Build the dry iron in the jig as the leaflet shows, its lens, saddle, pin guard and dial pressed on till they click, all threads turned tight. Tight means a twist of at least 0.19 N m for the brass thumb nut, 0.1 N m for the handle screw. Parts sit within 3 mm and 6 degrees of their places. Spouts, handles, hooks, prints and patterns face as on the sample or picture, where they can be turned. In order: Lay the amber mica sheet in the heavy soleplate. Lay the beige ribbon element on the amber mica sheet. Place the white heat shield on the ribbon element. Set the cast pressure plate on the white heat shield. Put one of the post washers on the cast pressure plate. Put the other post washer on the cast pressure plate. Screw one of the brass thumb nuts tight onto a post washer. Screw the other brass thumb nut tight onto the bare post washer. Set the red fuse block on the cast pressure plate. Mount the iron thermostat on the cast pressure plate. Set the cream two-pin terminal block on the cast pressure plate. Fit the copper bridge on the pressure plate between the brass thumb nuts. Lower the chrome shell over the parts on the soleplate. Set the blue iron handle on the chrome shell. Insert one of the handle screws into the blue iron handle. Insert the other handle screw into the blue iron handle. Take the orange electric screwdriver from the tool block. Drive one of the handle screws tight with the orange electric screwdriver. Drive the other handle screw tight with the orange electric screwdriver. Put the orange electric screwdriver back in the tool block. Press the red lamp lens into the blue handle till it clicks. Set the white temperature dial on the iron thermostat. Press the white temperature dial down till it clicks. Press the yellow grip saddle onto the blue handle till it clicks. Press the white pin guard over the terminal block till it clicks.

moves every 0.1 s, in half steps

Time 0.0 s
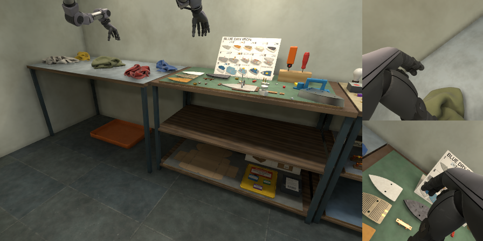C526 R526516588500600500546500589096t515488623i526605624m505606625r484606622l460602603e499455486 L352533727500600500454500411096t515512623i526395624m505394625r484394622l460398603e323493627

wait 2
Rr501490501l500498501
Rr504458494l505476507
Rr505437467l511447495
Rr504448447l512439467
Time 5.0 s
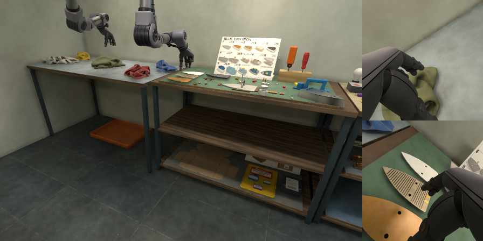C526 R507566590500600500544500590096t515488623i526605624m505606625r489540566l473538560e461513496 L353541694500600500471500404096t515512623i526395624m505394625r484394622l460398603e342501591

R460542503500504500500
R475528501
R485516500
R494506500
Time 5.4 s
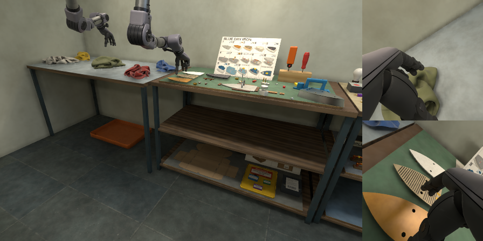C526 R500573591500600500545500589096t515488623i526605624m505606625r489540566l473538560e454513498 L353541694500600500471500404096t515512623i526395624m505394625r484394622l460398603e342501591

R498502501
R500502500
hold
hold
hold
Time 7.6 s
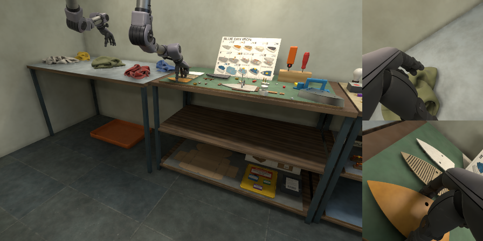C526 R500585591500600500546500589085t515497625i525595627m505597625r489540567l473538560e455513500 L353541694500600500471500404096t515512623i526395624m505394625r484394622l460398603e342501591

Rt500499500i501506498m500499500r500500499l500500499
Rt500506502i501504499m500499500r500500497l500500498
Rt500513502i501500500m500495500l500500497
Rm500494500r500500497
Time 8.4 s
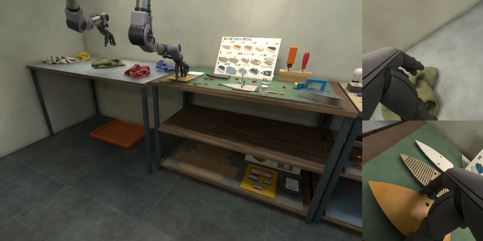C526 R500583591500600500546500589082t515499626i525595627m505596625r489540561l473538555e454513499 L353541694500600500471500404096t515512623i526395624m505394625r484394622l460398603e342501591

R500468500l500500498
R500478500r500501497l500501498
R500488500
hold
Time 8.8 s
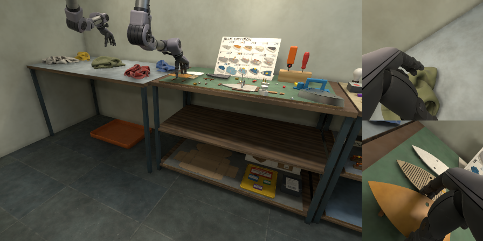C526 R500578591500600500546500589082t515499626i525595627m505596625r488541557l473538553e453513499 L353541694500600500471500404096t515512623i526395624m505394625r484394622l460398603e342501591

R500498500m500493500r500501499l500501498
hold
hold
R517494492r500501499l500501499
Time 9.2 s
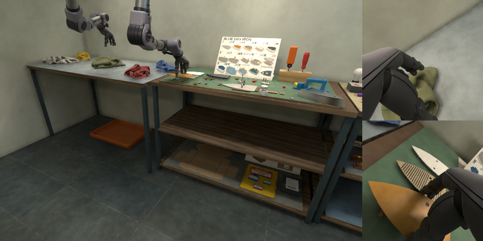C526 R500578591500600500546500589082t515499626i525595627m505596625r488542556l472539551e453513499 L353541694500600500471500404096t515512623i526395624m505394625r484394622l460398603e342501591

R537486482
R563478469
R580474461
R592474456
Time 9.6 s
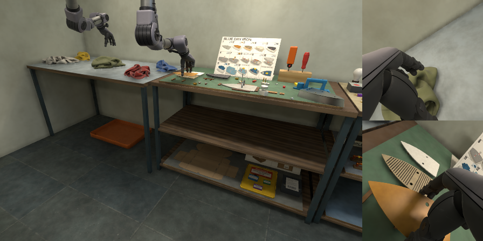C526 R509574586500600500546500589082t515499626i525595627m505596625r488543556l472540551e466512491 L353541694500600500471500404096t515512623i526395624m505394625r484394622l460398603e342501591

R595476453499500502500
R598480450
R600486450
R600492450
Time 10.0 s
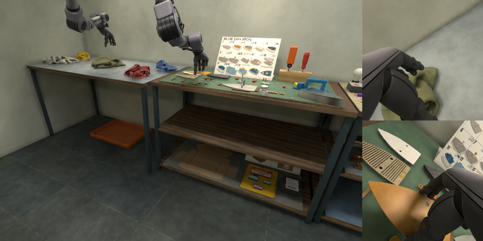C526 R529570576499600500546500589082t515499626i525595627m505596625r488543556l472540551e492504479 L353541694500600500471500404096t515512623i526395624m505394625r484394622l460398603e342501591

R600496452502498501500
R600500450
R600500450
R598500451
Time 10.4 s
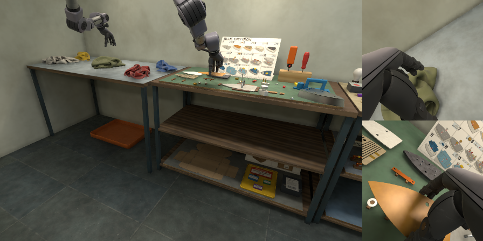C526 R552569564498600501545500589082t515499626i525595627m505596625r488543556l472540551e513490473 L353541694500600500471500404096t515512623i526395624m505394625r484394622l460398603e342501591

R598500451
R598500450502500501500
R601500448
R600500450
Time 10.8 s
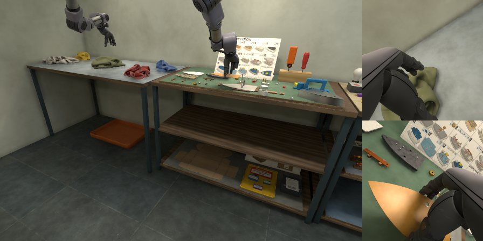C526 R573569553498600502545499589082t515499626i525595627m505596625r488543556l472540551e526477473 L353541694500600500471500404096t515512623i526395624m505394625r484394622l460398603e342501591

R598500451500500500500
R590500457
R580502461
R563508469
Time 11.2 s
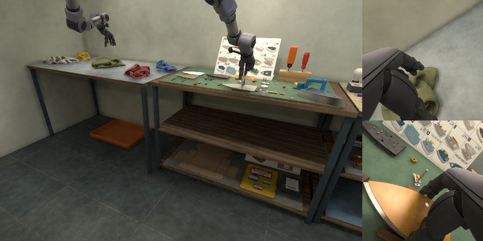C526 R590569545498600502545499589082t515499626i525595627m505596625r488543556l472540551e534471479 L353541694500600500471500404096t515512623i526395624m505394625r484394622l460398603e342501591

R544514477
R520516487
R507516496
R500510500
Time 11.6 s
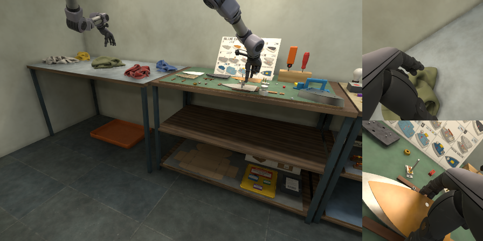C526 R598572541498600502545499589082t515499626i525595627m505596625r488543556l472540551e535475485 L353541694500600500471500404096t515512623i526395624m505394625r484394622l460398603e342501591

hold
R500502500
hold
hold
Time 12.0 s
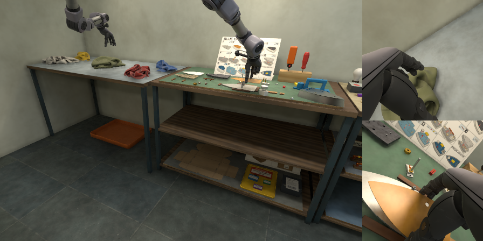C526 R598573541498600502545499589082t515499626i525595627m505596625r488543556l472540551e534476485 L353541694500600500471500404096t515512623i526395624m505394625r484394622l460398603e342501591

hold
R491502516
R483502537
R478502548502500501500
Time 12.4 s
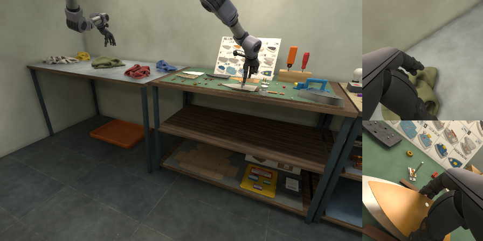C526 R596573545498600502545499589082t515499626i525595627m505596625r488543556l472540551e533477485 L353541694500600500471500404096t515512623i526395624m505394625r484394622l460398603e342501591

R480502546
R487506532
R491510518
R496512507
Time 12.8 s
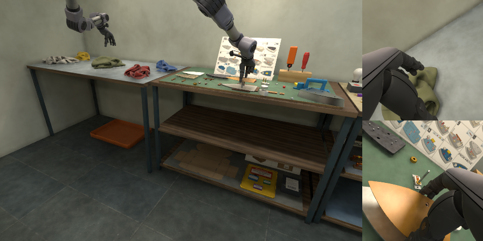C526 R593574551497600502545499589082t515499626i525595627m505596625r488543556l472540551e531481487 L353541694500600500471500404096t515512623i526395624m505394625r484394622l460398603e342501591

R499510502
R500508500
hold
R501504498
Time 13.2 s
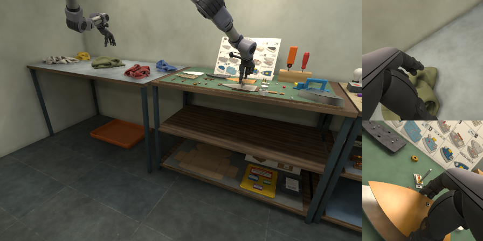C526 R593576552497600503545499589082t515499626i525595627m505596625r488543556l472540551e530483489 L353541694500600500471500404096t515512623i526395624m505394625r484394622l460398603e342501591

hold
hold
hold
R502510501
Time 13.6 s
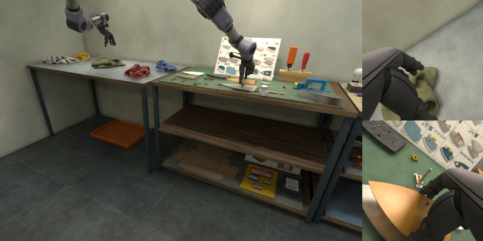C526 R593577551498600502545499589082t515499626i525595627m505596625r488543556l472540551e530483489 L353541694500600500471500404096t515512623i526395624m505394625r484394622l460398603e342501591

R502520501
R499526502
R498526499
R500520500
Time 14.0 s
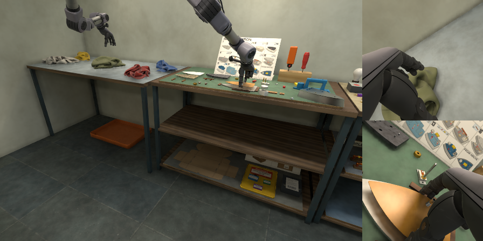C526 R593582551497600503545499589082t515499626i525595627m505596625r488543556l472540551e529487493 L353541694500600500471500404096t515512623i526395624m505394625r484394622l460398603e342501591

R500516500t500506501m500494500
R500510500t500502500m500498500
Rt500499500m500501500
Ri500501500
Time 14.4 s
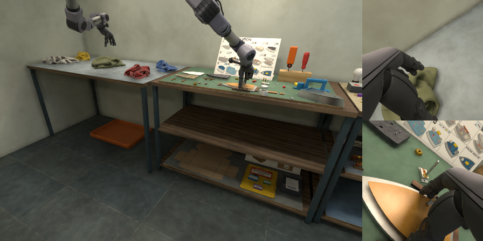C526 R593584551498600503545499589084t515497625i525595628m505597625r488543556l472540551e528488496 L353541694500600500471500404096t515512623i526395624m505394625r484394622l460398603e342501591

Ri500502499m500501500
Rt500499500m500501500
Rt500497499m500503500
Ri500501500m500504500
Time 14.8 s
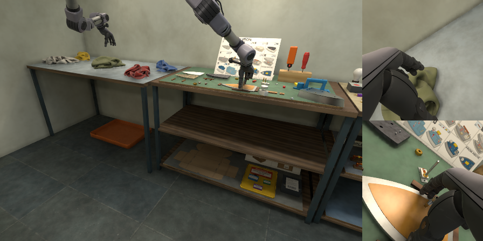C526 R593584551498600502545499589087t515496625i525596627m505599625r488543556l472540551e528488496 L353541694500600500471500404096t515512623i526395624m505394625r484394622l460398603e342501591

Rt500497499
Rt500496499i500504499m500506500r500498505l500498504
Rt500495499i501506499r500497506l500499504
Rt500495499i501507498m500504500r500498508l500499504
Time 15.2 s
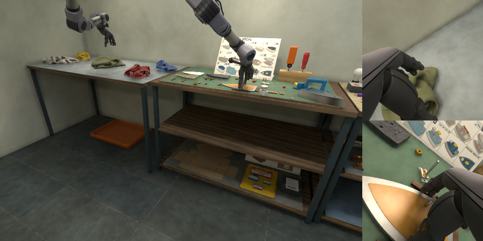C526 R593584551498600502545499589096t515490624i526602626m505605626r489540560l473539554e528488496 L353541694500600500471500404096t515512623i526395624m505394625r484394622l460398603e342501591

Rr500500506l500499505
Ri500503499r500500504
Rl500499504
Rr500500501
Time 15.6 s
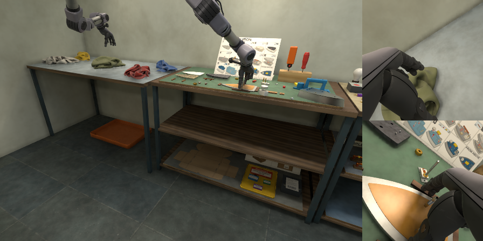C526 R593584551498600503545499589096t515488623i526605625m505606626r489540565l473538559e528488496 L353541694500600500471500404096t515512623i526395624m505394625r484394622l460398603e342501591

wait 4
R500498500
R500488500
R501476498
R502462499
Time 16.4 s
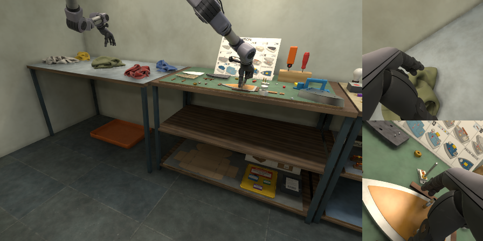C526 R593581551498600502545499589096t515488623i526605624m505606626r489540566l473537560e529486493 L353541694500600500471500404096t515512623i526395624m505394625r484394622l460398603e342501591

R500454500
R499456502
R498466499t500499500
R500478500
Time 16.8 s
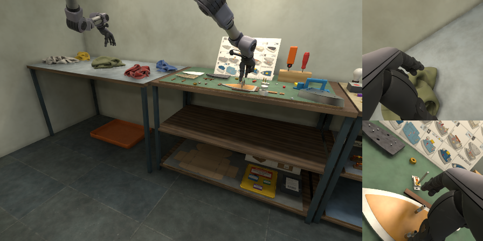C526 R593573551498600502545499589096t515488623i526605624m505606626r489540566l473537560e531480486 L353541694500600500471500404096t515512623i526395624m505394625r484394622l460398603e342501591

R500488500
R499494502
R500496500
hold
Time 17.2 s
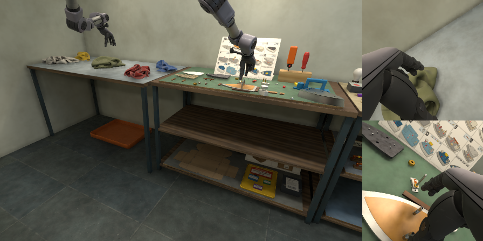C526 R593571551498600503545499589096t514488623i526605624m505606626r489540566l473537560e532478485 L353541694500600500471500404096t515512623i526395624m505394625r484394622l460398603e342501591

hold
hold
R484500512
R465500527
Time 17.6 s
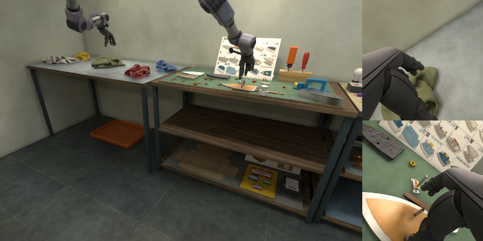C526 R592570553498600502545499589096t514488623i526605624m505606626r489540566l473537560e532478485 L353541694500600500471500404096t515512623i526395624m505394625r484394622l460398603e342501591

R441502545
R426504560
R416504567
R413502568499500498500
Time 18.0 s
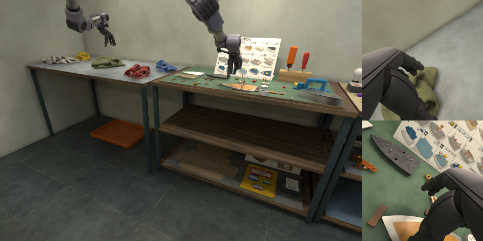C526 R576571565498600502545499589096t515488623i526605624m505606626r489540566l473537560e525486483 L353541694500600500471500404096t515512623i526395624m505394625r484394622l460398603e342501591

R413502568
R411502570
R413504570500500500500
R413504570
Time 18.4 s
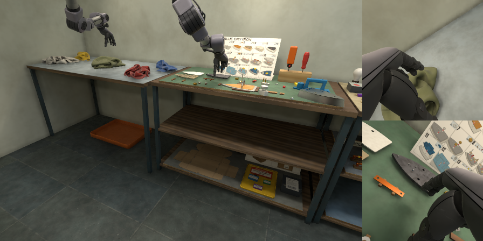C526 R558572580499600501545499589096t515488623i526605624m505606626r489540566l473537560e512499488 L353541694500600500471500404096t515512623i526395624m505394625r484394622l460398603e342501591

R413502570
R411502570498502499500
R411502570
R411504568
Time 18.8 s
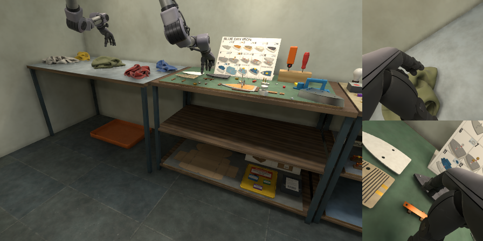C526 R539572595499600500546500589096t515488623i526605624m505606626r489540566l473537560e495510499 L353541694500600500471500404096t515512623i526395624m505394625r484394622l460398603e342501591

R411504570
R413504568499500498500
R421502564
R427500558
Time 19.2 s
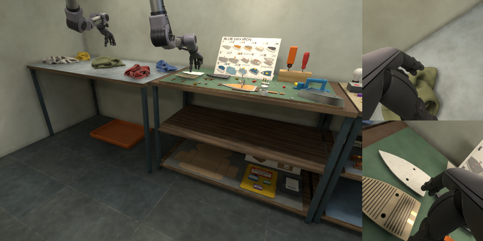C526 R522573609500600500546500589096t515488623i526605624m505606626r489540566l473537560e477515514 L353541694500600500471500404096t515512623i526395624m505394625r484394622l460398603e342501591

R443502546
R457502533
R470502523
R484500512
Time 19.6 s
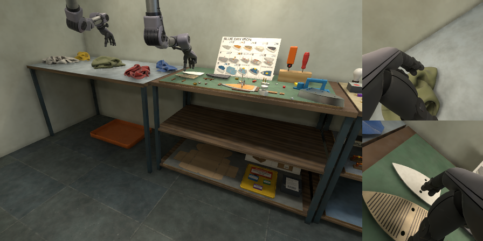C526 R514573615500600500546500589096t515488623i526605624m505606626r489540566l473537560e468515521 L353541694500600500471500404096t515512623i526395624m505394625r484394622l460398603e342501591

R492500506
hold
hold
R500500500
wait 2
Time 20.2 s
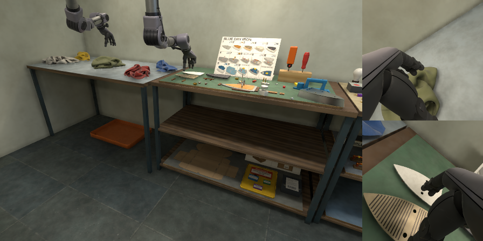C526 R513573616500600500546500589096t515488623i526605624m505606626r489540566l473537560e467515522 L353541694500600500471500404096t515512623i526395624m505394625r484394622l460398603e342501591

R500516500t501503501i500499500
R500532500t501502501m500498500
R500540500
R500540500
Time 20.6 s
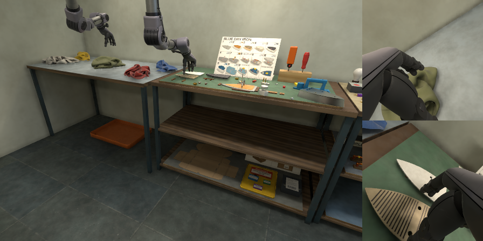C526 R513578616500600500546500589096t515490624i525601626m505605626r489540566l473537560e467515523 L353541694500600500471500404096t515512623i526395624m505394625r484394622l460398603e342501591

R498536499
R498528499
R500520500
R502514501
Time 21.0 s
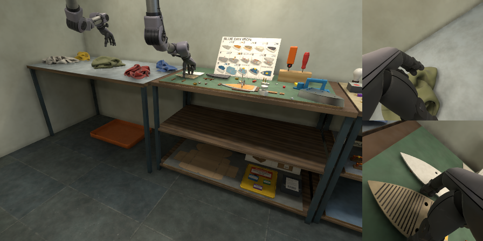C526 R513585616500600500546500589096t515490624i525600626m505604626r489540566l473537560e468515524 L353541694500600500471500404096t515512623i526395624m505394625r484394622l460398603e342501591

R500508500
hold
hold
Rt500504501i500502499m500499500
Rt500507501i500499500m500496500
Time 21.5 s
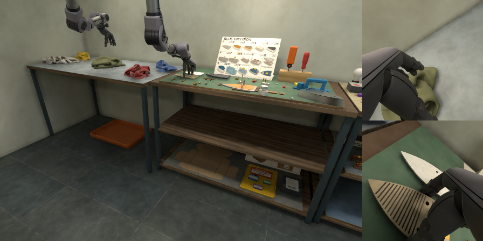C526 R513585616500600500546500589096t515490624i525600626m505604626r489540566l473537560e468515524 L353541694500600500471500404096t515512623i526395624m505394625r484394622l460398603e342501591

Rm500496500
Rt499505500i500501499m500496500
Ri501508498m500495500
Rt500499500
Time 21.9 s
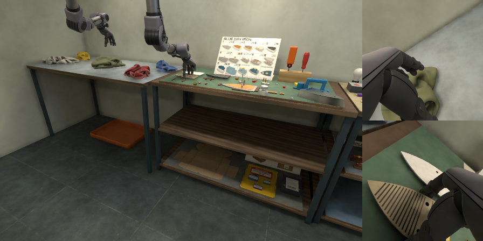C526 R513585616500600500546500589085t515497624i525597627m505599625r489540566l473537560e468515524 L353541694500600500471500404096t515512623i526395624m505394625r484394622l460398603e342501591

Rt500502500i501506498m500499500
Rt500508501i500499500m500498500r500500499l500500499
Rt500514501i500495501m500495500r500500497l500500497
Rt500515501i500496501m500493500
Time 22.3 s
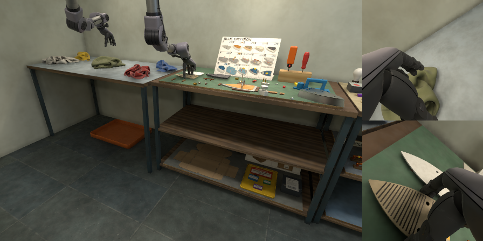C526 R513586616500600500546500589084t515499625i525598627m505598625r489540565l473538559e468515524 L353541694500600500471500404096t515512623i526395624m505394625r484394622l460398603e342501591

R502498501m500491500r500500497
R500490500i500498500r500500497l500500498
R500480500t501513501l500500498
R500470500r500500497l500500498
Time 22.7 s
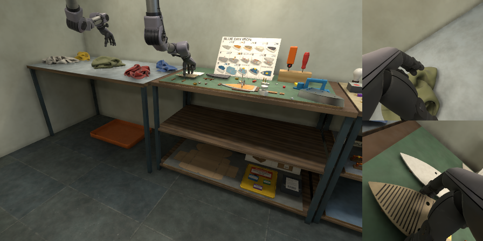C526 R513584616500600500546500589081t515500625i525595627m505597625r489540561l473538556e468515524 L353541694500600500471500404096t515512623i526395624m505394625r484394622l460398603e342501591

R500466500r500501497l500500498
R499472502
R499484502i501500500r500501498l500501498
R500492500
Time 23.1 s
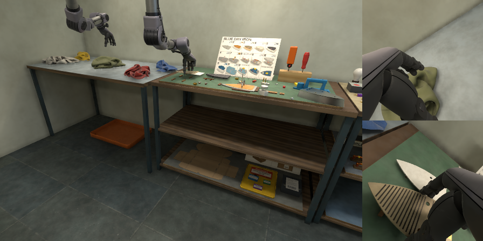C526 R513578616500600500546500589081t515500625i525595627m505597625r488541558l473538553e467515523 L353541694500600500471500404096t515512623i526395624m505394625r484394622l460398603e342501591

Rr500501498l500501498
hold
hold
R516494488r500501499l500501499
